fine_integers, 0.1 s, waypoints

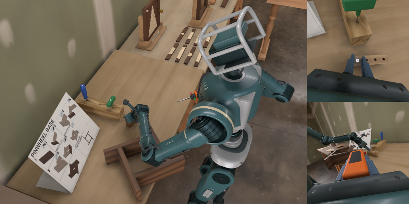R 202 -236 977, 69 72 -1, 72 -69 0, 42. L 547 -10 864, 55 -27 -79, -43 -90 1, 20. Base. Camera -98 1065 2240, 29 -64 -71, -92 -40 -2
20204,-23646,97681,-17577,-7501,-17409,4172,54740,-951,86403,27659,-6253,9446,1966,0,0,0

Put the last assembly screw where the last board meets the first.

20198,-23635,97744,-17556,-7494,-17427,3166,54735,-922,86475,27618,-6205,9414,0,-13,14,1
